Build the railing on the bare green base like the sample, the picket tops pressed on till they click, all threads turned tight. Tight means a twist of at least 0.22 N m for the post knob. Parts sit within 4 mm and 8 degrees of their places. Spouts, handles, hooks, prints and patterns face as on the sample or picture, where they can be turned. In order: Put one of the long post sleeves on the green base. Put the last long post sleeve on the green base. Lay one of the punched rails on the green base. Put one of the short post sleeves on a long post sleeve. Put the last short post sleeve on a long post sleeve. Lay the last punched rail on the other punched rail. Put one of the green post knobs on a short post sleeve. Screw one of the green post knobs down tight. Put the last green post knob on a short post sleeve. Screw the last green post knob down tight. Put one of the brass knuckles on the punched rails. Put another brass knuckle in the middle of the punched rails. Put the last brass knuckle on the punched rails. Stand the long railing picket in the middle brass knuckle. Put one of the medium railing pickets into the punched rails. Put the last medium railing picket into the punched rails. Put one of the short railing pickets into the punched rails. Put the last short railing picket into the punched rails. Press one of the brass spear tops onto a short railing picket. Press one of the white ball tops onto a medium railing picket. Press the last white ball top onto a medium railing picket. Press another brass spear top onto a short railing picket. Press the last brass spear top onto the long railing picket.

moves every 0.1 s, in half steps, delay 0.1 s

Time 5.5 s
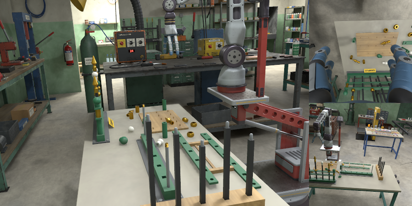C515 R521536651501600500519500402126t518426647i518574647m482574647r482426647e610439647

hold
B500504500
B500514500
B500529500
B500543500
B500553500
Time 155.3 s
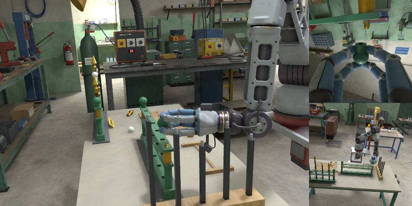C515 R504569438401499512488499401015t519485646i518517646m482507644r482494644e582476449

R501526492i501467481m502482491r502515493
Ri501466481m502483491r502515493
R499500502i501466481m502483491r502515493
Ri502466481m502483491r502515493
Ri502466481m502483492r502515493
Ri502466481m502483492r502515493
R500500500501500498500i502466481m502483492r502515493
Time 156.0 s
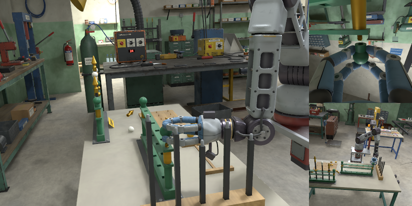C515 R505573436400499509491501400015t519485646i518517646m482507644r482494644e581480446

R501502503501498496500i502466481m502483491r502515493
R501506503i502466481m502483491r502515493
R499508502501500498500i502466481m502483491r502514493
R500508500t498524487i502466481m502483491r502514493
R500506500i502466480m502483491r502514493
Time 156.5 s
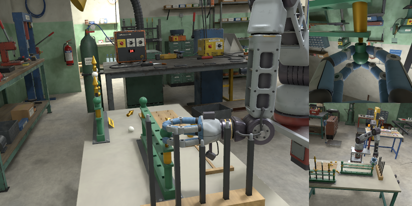C515 R505575437400501508492502400015t519485646i518517646m482507645r482494644e581480446

R500508500i502466480m502483491r502514493
R500508500i502466480m502483491r502514493
R500508500i502466480m502483491r502514493
R500508500i502466480m502483491r502514493
R500506500i502466480m502483491r502514493
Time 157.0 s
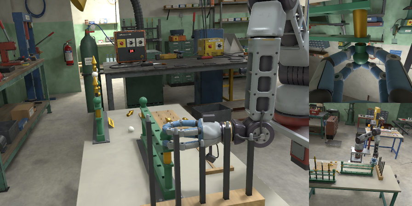C515 R505577437400501508492502400015t519485646i518517646m482507645r482494644e580482445

R500498500i502466480m502483492r502513494
Ri502466480m502483492r502513494
Ri502466480m502483492r502513494
Ri502466480m502483492r502513494
Ri502466480m502483492r502513494
Ri502466480m502483492r502513494
R499500502t499514494i501480491m501490496r501507497
Rt500501500i500498500m500499500r500501500
Rt500499500i500501500m500501500r500499500
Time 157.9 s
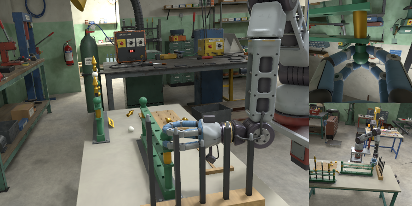C515 R505577437400501508492502400017t519485646i518518646m482508645r482494644e580482445

hold
Rt499499500r500499500
Ri500500499m500501500r500498500
Rt500496499i500503499m500504500r500495500
Rt500490500i500508500m500515501r500483502
Rt500489500i500509500m500519501r500478502
Rt500494500i500506500m500519501r500484502
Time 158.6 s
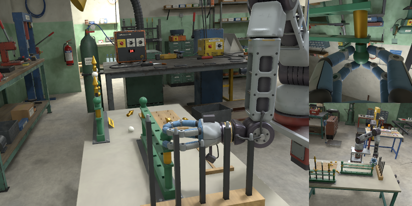C515 R505577437400501508492502400027t519479646i518523646m482513645r482488644e580482445

Rt500500501i500501500m500507501r500494501
Ri500498501m500500501r500500501
Ri500497501m500496501
hold
R500498500499500493500i500498500
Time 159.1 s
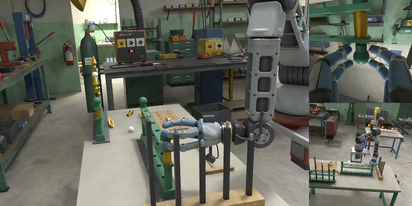C515 R505577437400501508492502400036t519474647i518527647m482527647r482474647e580482445

R500496500498500478500
R500494500497500458500
R500494500497496438500
R502492501499490428500
R501492503499482426500
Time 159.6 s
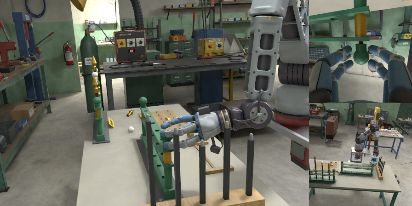C515 R504577437405530507493502400034t519475647i518525647m482525647r482475647e586468455

R499494502499476433500
R497494501501478444500
R496496499502480458500
R497496497502484468500
R498498499503488477500
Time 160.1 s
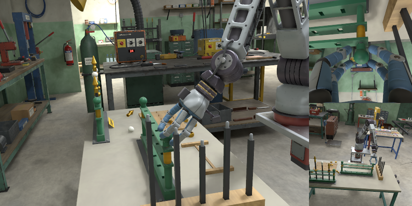C515 R505577437434575494511501401034t519475647i518525647m482525647r482475647e593454477

R500500500503490482500
R497500501504492484500
R497500501504492484500
R497502501504492484500
R498500499504492484500
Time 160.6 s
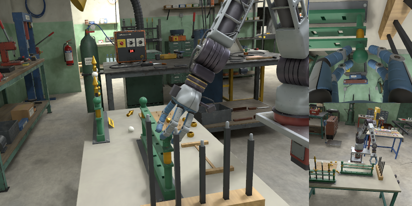C515 R504576437449586491520501402034t519475647i518525647m482525647r482475647e592453480

R498500499506490481500
R496500500508486475500
R494500500511482468500t500504500i500496500m500497500r500503500
R494502498515474457500t500506498i500492498m500493498r500507498
R495502496518472451500t500502500i500499500m500499500r500501500
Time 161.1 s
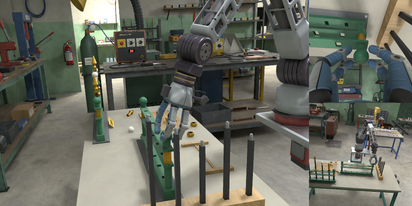C515 R504576437470595492531501405033t519475647i518525647m482524647r482475647e587456480

R495502496516476459500t500502499i500498499m500498499r500502499
R496500499513484473500t500499501i500501501m500501501r500500501
hold
R500502500501498496500
hold
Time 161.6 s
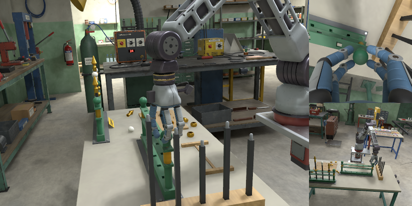C515 R504577437501600500548500412027t519478647i518521647m482522647r482478646e576464476

hold
hold
R500500500t500502500i500498500m500498500r500502500
Rt500506500i500494500m500495500r500505500
Rm500494500r500505500
Rt500506500i500494500m500494500r500505500
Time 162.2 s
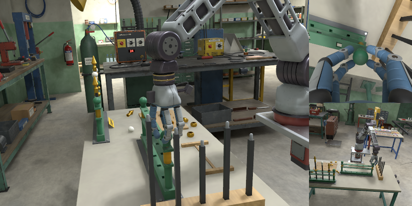C515 R504577437501600500548500412023t519480647i518520647m482520647r482480647e575464476

Rt500506500i500494500m500494500r500505500
Rt500506500i500494500m500494500r500505500
Rt499503498i500495498m500495498r500504498
Rt499506496i500490495m500489495r500510495
Rt500510495i500484492m500484492r500516493
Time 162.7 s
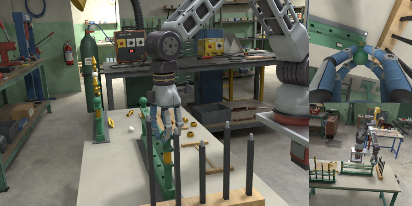C515 R504577437501600500548500412012t519486647i518514647m482515647r482485647e576464476

Rt500511495i500484492m500483492r500517493
R500498500500506500500i500485493m500484493
R500496500500540500500
R500496500500580500500r500515494
R500496500500602500500
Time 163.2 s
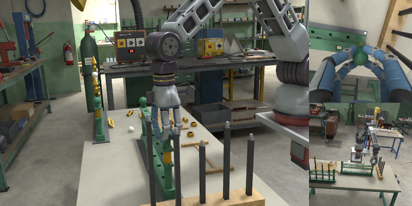C515 R504577437501600500529500404008t519488646i518512646m482513646r482486646e575464476

R500496500500608500500
R500496500500608500500
R500496500500606500500
R500496500500606500500
R500496500500608500500
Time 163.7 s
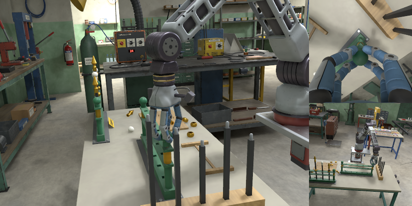C515 R504577437501600501436501423008t519488646i518512646m482513646r482486646e575464476

R500496500498608499500
R500496500498608499500
R500496500500608500500
R502496501500608500500
R502496501500608500500
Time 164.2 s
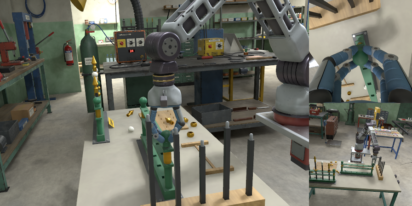C515 R504578437501600500401501513008t519488646i518512646m482513646r482486646e575464476

R500496500500608500500
R500496500500606500500
R502496501500606500500
R502496501500608500500
R500496500500608500500
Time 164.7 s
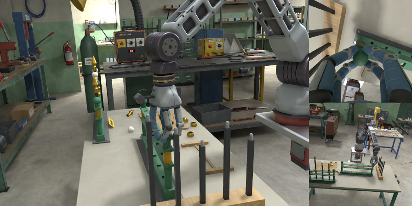C515 R504578437501600500457500590008t519488646i518512646m482513646r482487646e575464476

R500496500500608500500
R500496500500608500500
R500496500500608500500
R500496500500602500500t499507497i500488495m500488495r500512495
R500496500500568500500t500503499i500495498m500495498r500505498
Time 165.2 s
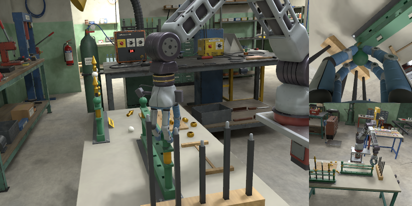C515 R504578437501600500553499585008t519488646i518512646m482513646r482487646e575464476

R500496500500530500500t500499500i500501500m500501500r500499500
hold
Rt500499500r500499500
Ri500501500m500500499
Rt500498500i500502500m500502500r500498500
Rt500493500i500507500m500507500r500493500
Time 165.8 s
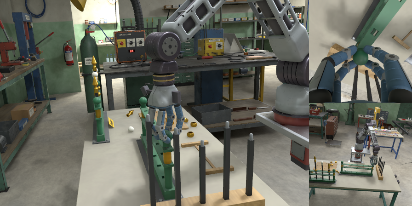C515 R504577437501600500570499571013t519486646i518515646m482516646r482484646e575464476

Rt499488500i500512500m500511500r500489500
R500498500500498500500t499491500i500512500m500510500r500490500
R500500500500496500500i500506500m500505500r500495500
R502500501500494500500i500501500m500501500r500499500
R502502501500466500500m500499500r500501500
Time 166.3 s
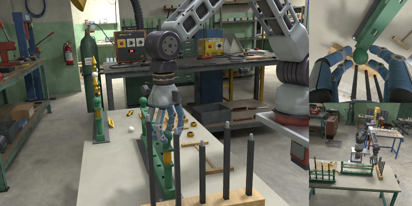C515 R504577437501600500569499573036t518475646i518527647m482526646r482474646e575464476

R500500500500424500500
R500500500500398500500i500499500
R500500500500392500500
R500500500500392500500t500503500i500496500m500496500r500504500
R500500500500392500500t500502500i500496499m500496499r500504499
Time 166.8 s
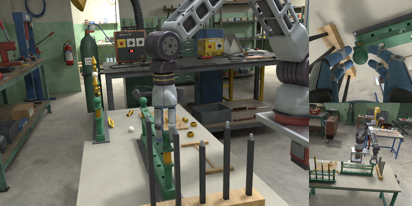C515 R504577437501600500498500600034t518475646i518525647m482525646r482475646e575464476

R500500500500390500500t500499500i500499500m500500501r500500501
R500500500500390500500t500502500i500499500m500499500r500501500
R500500500500392500500t500503499i500496499m500496499r500504499
R500500500500392500500t500499500i500501500m500499500r500501500
R500500500500390500500t500501500i500500501m500499500r500501500
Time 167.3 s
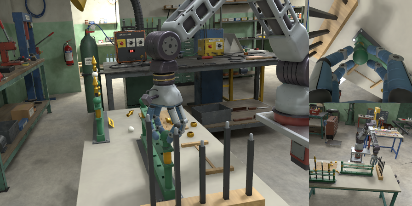C515 R504577437501600501414501551027t518478646i518521646m482521646r482479646e575464476

R500500500500390500500t500503500i500496499m500495499r500505499
R500500500498392499500t500499500i500501500m500501500r500499500
R500500500498392499500t500500501i500501500
R500500500500392500500i500502501m500502501r500497501
R500500500500390500500
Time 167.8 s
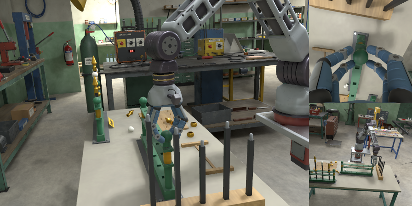C515 R504577437501600500411501454028t518477647i518522646m482521646r482479646e575464476

R500500500500390500500t500501500
R500500500500392500500
R500500500500392500500
R500500500500390500500
R500500500500390500500
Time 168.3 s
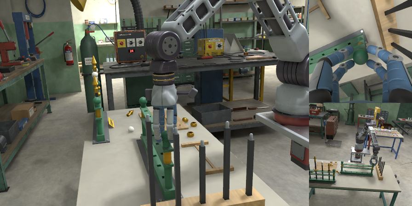C515 R504577437501600500492500400027t518478647i518522647m482521647r482478647e575464476

R500500500500392500500
R500500500500392500500
R500500500500392500500
R500500500500390500500
R500500500500390500500
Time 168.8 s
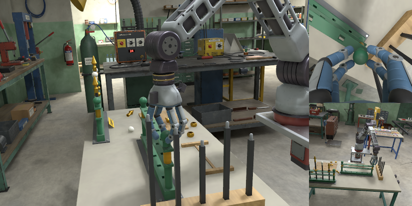C515 R504577437501600501581499441027t518478647i518522647m482521647r482478647e575464476

R500500500500392500500
R500500500500394500500t500501500i500499500m500499500r500501500
R500502500498422499500t500505500i500496500m500496500r500504500
R500502500498464499500t500505500i500495500m500495500r500505500
R500502500500490500500t500505500i500495500m500495500r500505500
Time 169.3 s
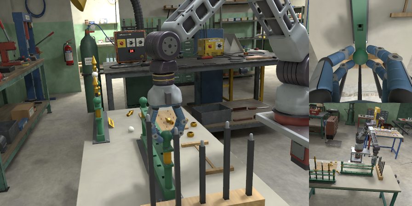C515 R504577437502600500598499522022t518481647i518520647m482519647r482480647e575464476

Rt500505500i500495500m500495500r500505500
Rt500506500i500495500m500495500r500505500
Rt500500499i500495500m500499500r500505500
R500500500500502500500t500503499i500497499m500496499r500503499
R500500500500532500500t500507497i500491496m500489496r500509496
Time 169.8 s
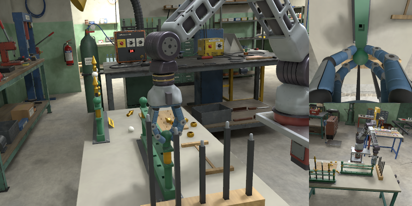C515 R504577437501600500597499523014t518485647i518515647m482516647r482485647e575464476

R500500500500576500500t500512495i500485493m500483493r500515493
R500500500500602500500t500510496i500487495m500486494r500512495
R500498500500608500500t500508497i500490496m500489495r500510496
R500498500500610500500t500508497i500489496m500488495r500511496
R500498500500610500500t499507497i500490496m500489496r500510496
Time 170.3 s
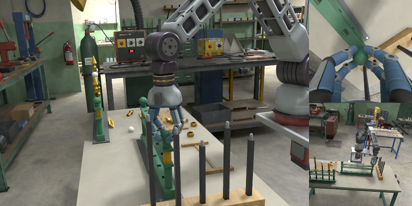C515 R504578437501600500586499449010t519487646i518513646m482513646r482486646e575464476

R500498500500610500500t499508497i500489495m500488495r500511495
R500498500500610500500t499509496i500487494m500486494r500513494
R500498500500610500500t500510496i500485494m500484493r500515494
R500498500500610500500t500511496
R500498500500610500500
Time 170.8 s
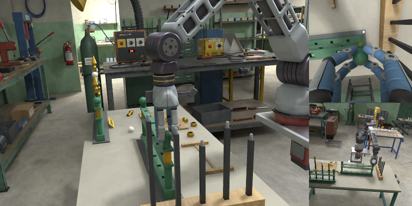C515 R504578437501600500501500400009t519487646i518513646m482513646r482487646e575464476

R500498500501610498500t499509496i500487495m500486494r500513495
R500498500501610498500t499509496i500486494m500484493r500515494
R500498500500610500500t499508496i500487494m500486494r500513494
R500496500500608500500t499510496i500486494m500485493r500515494
R500496500500608500500m500484493
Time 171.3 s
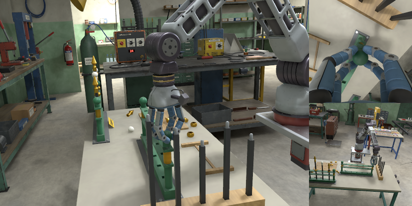C515 R504578437501600500416501446009t519488646i518513646m482513646r482487646e575465476

R500496500500610500500t499508497i500489496m500488495r500511496
R500496500500610500500t499506497i500490496m500489496r500510496
R500496500500610500500t499507497i501489495m501488495r501511495
R500498500500610500500i501490496m501489496r501510496
R502496501500610500500i501489496m501488495r501512496
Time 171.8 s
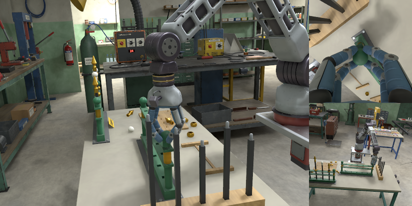C515 R504578437501600500410501544009t519487646i518513646m482513646r482486646e575465476

R502496501500610500500i501491496m501489495r501510496
R500496500500610500500i501489495m501488495r501512495
R500496500500610500500t499509496i501487494m501486494r501513494
R500496500500610500500t499510495i501486493m501484493r501515493
R500496500500608500500t499508497i501489496m501487495r501511495
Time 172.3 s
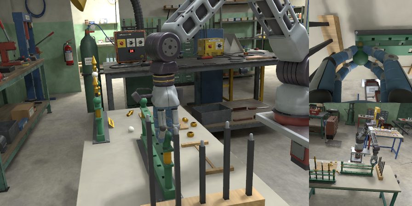C515 R504578437501600500491500600009t519487646i518513646m482513646r482487646e575464476

R500496500500608500500i501489496m501488495r501511495
R500496500500608500500t499506498i501492497m501490496r501509497
R500496500500580500500t500503499i500496499m500495499r500504499
R500496500500538500500t500500499i500500499m500499500r500501500
Ri500500499m500501500r500500499
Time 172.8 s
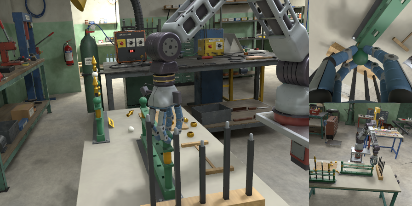C515 R504578437501600500569500572010t519487647i518513646m482514647r482486647e575464476

Rt500499499i500500499r500500499
Rt500499500i500501500r500499500
Rt500498500i500501500m500502499r500498500
Rt499494500i500506500m500506499r500494500
Rt499489500i500511500m500510499r500489500
R500500500500498500500i500512500m500511500r500489500
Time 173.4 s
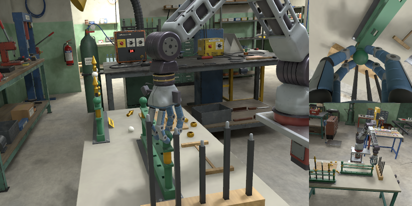C515 R504577437501600500570500571020t519482646i518518646m482519646r482482646e575464476

Rt500495500i500506500m500506500r500494500
R502500501501496498500i500501500m500501500r500499500
R502500501501472498500
R500500500500432500500
R500502500499402502500
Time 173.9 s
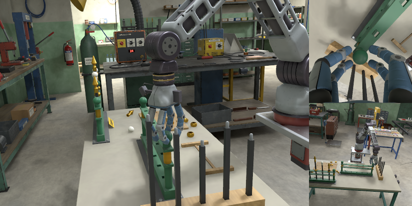C515 R504577437501600500558499582035t518475646i518525646m482525646r482474647e575464476

R500500500500392500500
R500500500500392500500t500503500i500497500m500498500r500503500
R500500500500392500500t500501500i500498500
R500500500500390500500t500505499i500492498m500493498r500508498
R500500500500390500500t500501500i500498500m500499500r500502500
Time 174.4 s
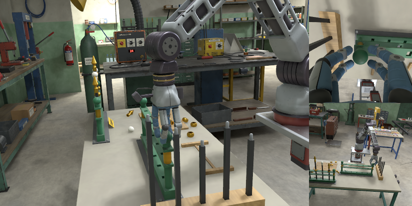C515 R504577437501600500463500593031t518476646i518523646m482524646r482477646e575464476

R500500500500392500500t500501500i500498500m500498500r500503500
R500500500500392500500t500505499i500493498m500493499r500508498
R500500500500392500500t500499501i500501501m500502501r500499501
R500500500498390499500t500503499i500495499m500496499r500504499
R500500500498390499500t500498501i500505502m500503501r500495501
